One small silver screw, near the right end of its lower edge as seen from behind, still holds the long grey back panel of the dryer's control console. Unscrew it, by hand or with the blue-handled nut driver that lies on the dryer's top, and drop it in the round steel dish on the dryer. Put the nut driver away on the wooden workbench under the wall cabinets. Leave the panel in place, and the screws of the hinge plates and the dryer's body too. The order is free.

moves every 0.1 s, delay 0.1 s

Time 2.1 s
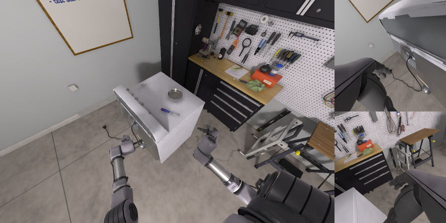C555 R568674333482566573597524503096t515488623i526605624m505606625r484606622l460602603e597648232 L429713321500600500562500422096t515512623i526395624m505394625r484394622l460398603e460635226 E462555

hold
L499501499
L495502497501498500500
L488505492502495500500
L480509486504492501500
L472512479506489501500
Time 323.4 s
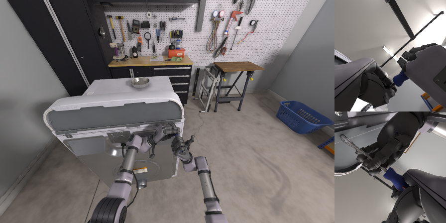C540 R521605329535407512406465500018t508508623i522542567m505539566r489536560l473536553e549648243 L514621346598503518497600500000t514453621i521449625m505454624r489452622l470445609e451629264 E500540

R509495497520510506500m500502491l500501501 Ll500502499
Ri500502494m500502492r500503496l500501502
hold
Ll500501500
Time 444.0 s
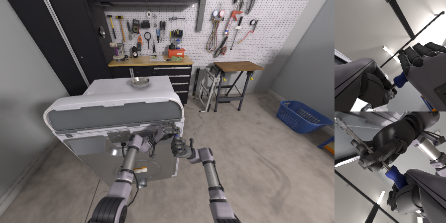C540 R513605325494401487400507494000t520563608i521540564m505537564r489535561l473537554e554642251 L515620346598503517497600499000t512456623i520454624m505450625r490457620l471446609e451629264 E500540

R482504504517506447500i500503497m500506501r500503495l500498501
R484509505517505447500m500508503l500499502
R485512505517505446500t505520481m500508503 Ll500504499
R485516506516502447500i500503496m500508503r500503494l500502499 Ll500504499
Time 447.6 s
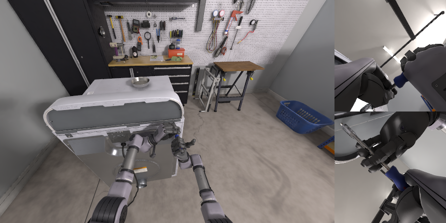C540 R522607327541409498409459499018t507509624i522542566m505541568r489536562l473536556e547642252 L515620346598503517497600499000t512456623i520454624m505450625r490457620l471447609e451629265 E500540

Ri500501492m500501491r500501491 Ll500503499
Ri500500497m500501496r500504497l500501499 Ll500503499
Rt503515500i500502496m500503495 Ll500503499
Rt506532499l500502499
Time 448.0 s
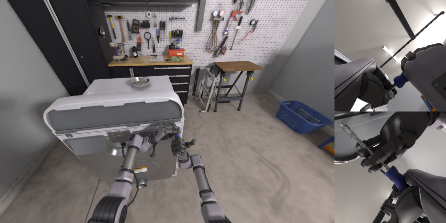C540 R522607327541409498409459499016t507509624i522541566m505539566r489535561l473536556e546642251 L515620346598503517497600499000t512456623i520454624m505450625r490457620l471447609e451628265 E500540

Rt507536497i500502495l499503497
Rt508538490i500502494r500503495l499502495 Ll500502499
Rt509537481i500501493r500503494l500502494
Rt509531478m500503494r500502493l500501493
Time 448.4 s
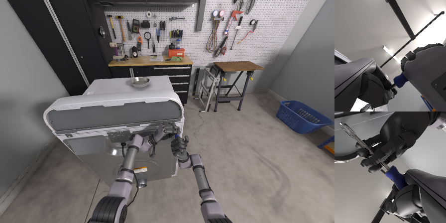C540 R522607327542409497409458499000t516553618i522541565m505539566r489535562l473536556e546642252 L515620346598503517497600499000t512456623i520454624m505450625r490457620l471447609e451628265 E500540

Rt507524479i500501492r500502492l500501493
Rt507522480l500501493 Ll500502500
Rt506521480
hold
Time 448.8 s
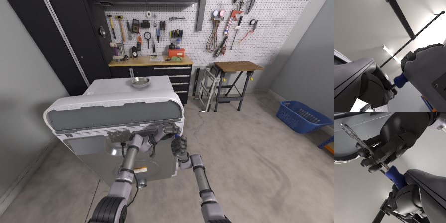C540 R522607327541409498409459500000t519563609i522541565m505539565r489535560l473536554e546642251 L515620346598503517497600499000t511456623i520454624m505450625r490457620l471447609e451628265 E500540

Ll500503499
hold
R504490505511506499500 Ll500503499
R496488504514506483500 Ll500503499
R487486502516505465500 Ll500503499
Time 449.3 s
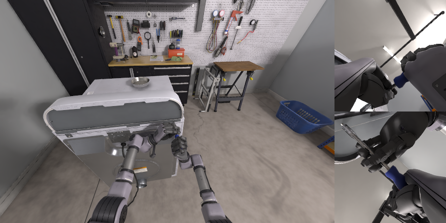C540 R521607327537407497407463499000t519564608i522541564m505539565r489534560l473536554e547642251 L515620346598503517497600499000t511456623i520454624m505450625r490457620l471447609e451628265 E500540

R482488502518504454500 Ll500503499
R480492502518503451500 Ll500503499
R479497502518502451500 Li498521488
R478502502518501450500 Ll500502499
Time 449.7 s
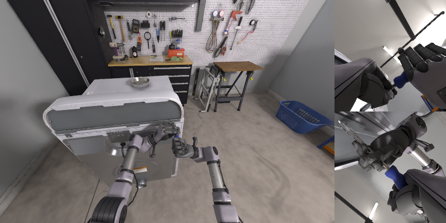C540 R511606325475404487403526497000t519563608i521539564m505537563r489534558l473536552e556644250 L515620346598503517498600499000t511456623i520455624m505450625r490457619l471447609e451629265 E500540

R480508504517499448500t506521481i500504499m500506502r500506500l500501505
R481511504517498446500i501505500m500508504r499506502l500500507
R485515505516498447500t506521481m500508504r499507502l500500507
R488516506515498450500t506520481i500504498m500508504r499506500l500501504 Ll500502500
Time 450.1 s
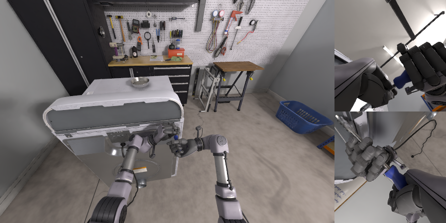C540 R502612323420446476444583502000t520564606i522541565m505537563r489536563l473536558e557641253 L515621346598502518498600499000t511456623i520456623m505450625r490457619l471446609e451629265 E500540

R491511507511498467500i500503496m500508503r500503495l500501499
Ri500503495r500501491l500501494 Ll500503499
hold
Ri500502498m500503498l500500493
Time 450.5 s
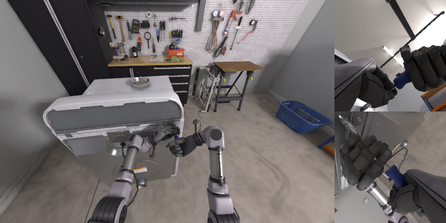C540 R499618323405479475477597508000t520565605i522540564m505538564r489536562l473536557e548637257 L515621346598502518498600499000t511456623i520456623m505450625r490457619l470446609e451629265 E500540

Rt500502502i500502497m500504497r500502492l500501493
Rt493473515i500503496r500502491l500501493 Ll500502499
R497499507505494498500t492469514i500503495m500505499l499502493
Rt492466511i500503496m500507502r500502493l499502495
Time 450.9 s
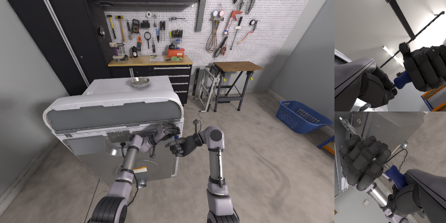C540 R499618323405481476478597509000t516550616i521539563m505536562r489534559l473536553e548637257 L515621346598502518498600499000t511456623i520456623m505450625r490457619l470446609e451628265 E500540

Rt493468505i500504498m500508503r500503494l499502497 Ll500501500
Rt495475502i501506500m500508504r500504496l499503499 Ll500501500
Rt497484500i501507502r500504497l499503501
Ri501507503m500508504r500504498l499503501
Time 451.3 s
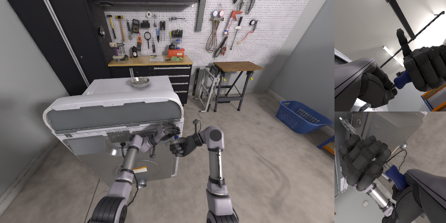C540 R499618323405482476479597509011t508513624i521539564m505537564r489534560l473537554e547637257 L515621346598503517498600499000t511456623i520456623m505450625r490457619l470446609e451629265 E500540

Ri501507502m500508503r500504497l500502501
hold
Ri500499493m500503497l500499499 Ll500502499
Ri500500491m500503494r500503494l500498497
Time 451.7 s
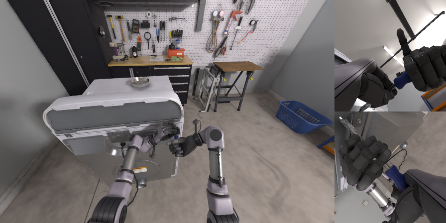C540 R499618323405481476478597509018t507508623i522543569m505538567r489536562l473537556e548637257 L515621346598502518498600499000t511456623i520456623m505450625r490457619l470445609e451629265 E500540

Rm500503494r500502493l500498496
R498498508505496501500r500502493l500500496 Ll500501500
R499495511502504506500m500505499l500502496
R500492515498512515500m500507502r500504496l499503498 Ll500501500
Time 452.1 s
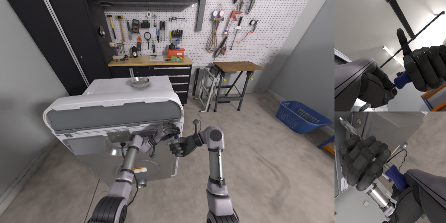C540 R499618323404480478478597510016t507508623i521541567m505536563r489534559l473535553e547637257 L515621346598503517498600499000t511456623i520456624m505450625r490457619l470445609e451628265 E500540

R505486515494512532500
R512481514491507549500 Ll500502500
R520481513491502558500
R524483512493499561500m500503498r500504500l500500503
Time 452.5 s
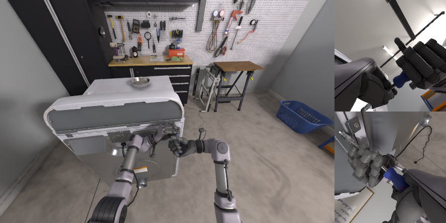C540 R502610326424435499435575505017t507508623i521541567m505539566r489535559l473537552e555645248 L515620346598503517498600499000t511456622i520455624m505450625r490457620l470446609e451629265 E500540

R525487512495499561500m500502494r500505499l500499505 Ll500502499
R526492512495500561500m500501491r500505499l500499506 Li498522487l500502499
R527498512495500561500m500501490
R527501510497501558500m500501490r500504496l500500499 Ll500501500
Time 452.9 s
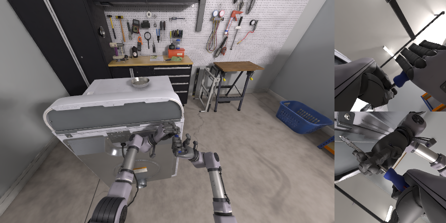C540 R515604328498400509400502500018t507508623i522542567m505539564r489537562l473536558e555649242 L515620346598503517498600499000t511455622i520454624m505449625r490457619l471447609e451629264 E500540

R519500504511505539500m500503493r500502493l500501494
R510496498524511517500
R507494499521511506500 Ll500502499
Rm500506500r500501491l499502496
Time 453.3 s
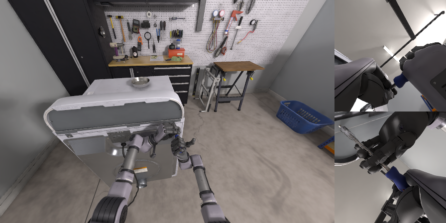C540 R522607327541409498409459498016t507508623i522541566m505537565r489536565l473535557e547643250 L515620346598503517497600499000t511455622i520455624m505449625r490457619l471446609e452629265 E500540

R507492504509508502500m500507501r500501491l499502495
Rr500502492l500502494 Ll500501500
R506492505m500508503 Ll500501500
R506492506506507500500m500508503r500503494l500502493 Lt507470484i499517491m500510495
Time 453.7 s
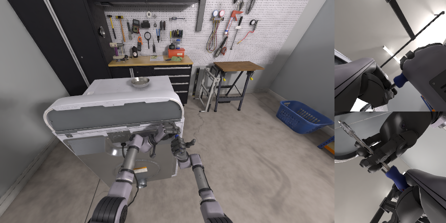C540 R522607326543410497410457498017t507508623i522541566m505539567r489534559l473535555e546641252 L515620346598503517497600499000t511455622i520455624m505449625r490457619l471446609e452629265 E500540

R505492508502505500500m500505498r500504496 Lt502489496i500506498m500503499r500501500l500501500
R505494510497503499500 Lt500501500i500500499m500500499r500499500l500500499
R504495512493501499500 Li500501500m500500499l500499500
R503496512491499499500 Lt500499499i500500499m500499499r500499500
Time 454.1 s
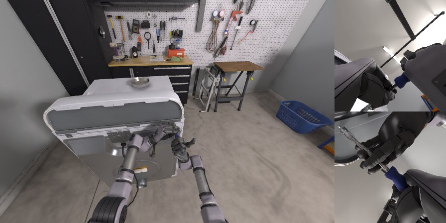C540 R522606328542409506409458499019t507508623i522541566m505542570r489534558l473535552e546644249 L515620346598503517498600499000t511460624i521451625m505449625r489456620l471447608e451629265 E500540

R502498510494500500500 Lt500497499i500501499m500498500r500500499l500498500
L495501504t500499499i500499499m500497501r500498499l499497500
L491501503t501504499i501492499m500492500r499493499l499494500
L487500502t503510500i501485499m500490500r498483500l498490500
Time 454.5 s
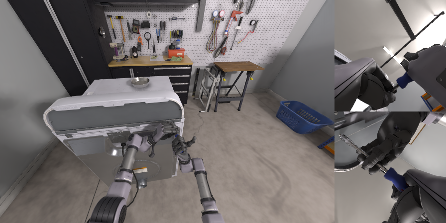C540 R522606329541410514409458499019t507508623i522541567m505543569r489534556l473535550e546648243 L514619346598503517497600499000t511462624i521450626m505446626r489451621l470444609e451629264 E500540

L483500501500499501500t504512500i502479497m500491500r499485499l498492500
L483499502500497500500i501485499r499489500
L486499506501492500500t501502501i500497501r500497501
L490499510501486500500t500498501i500505502r500501501
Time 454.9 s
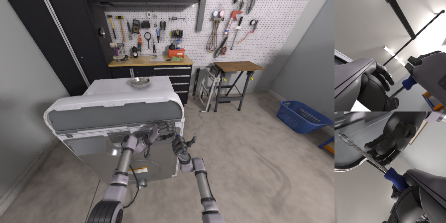C540 R523606329541410514409459499019t507508623i522541567m505543569r489534556l473535550e547648244 L507620346598503521497600499026t515474624i523430624m505436625r487434621l468435609e447632262 E500540

L493500512500483500500t500497501
L495500512500483499500
L496499512500485499500
L496499511500487500500
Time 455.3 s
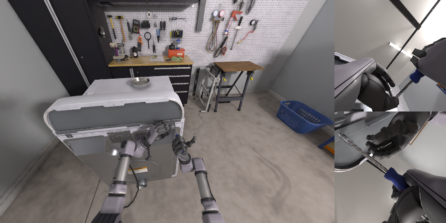C540 R523606329541410514409459499019t507508623i522541567m505543569r489534556l473535550e547647244 L504620351590503542497600499020t515471625i522435625m505436626r488435621l468434609e447639255 E500540

L496500510500488500500
L497500509501491500500
L499499506501495500500
hold
